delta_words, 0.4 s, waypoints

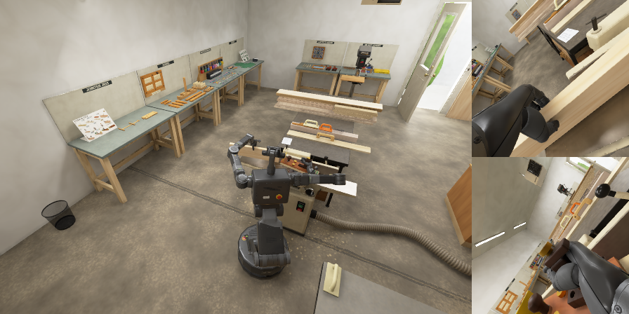R 645 1280 1691, -72 -22 66, 68 -6 73, 0, tips 14 51 119, 22 50 125, 4 43 121, -13 47 122, -26 50 108. L 186 1313 1924, 0 100 -1, -43 0 -90, 24, tips 16 -29 123, 17 -69 124, 4 -68 124, -13 -66 121, -28 -68 109. Base. Camera 2289, -1 59 80, 100 1 0

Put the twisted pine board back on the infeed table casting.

R left 1 up 3 tipleft 1t509537472i496469481m502493495l500501501 L left 46 up 62 near 15 tipaway 2 cw 1 tipright 1 close 15t502456475i503528489m501513495r501506498l500499500 B500500500
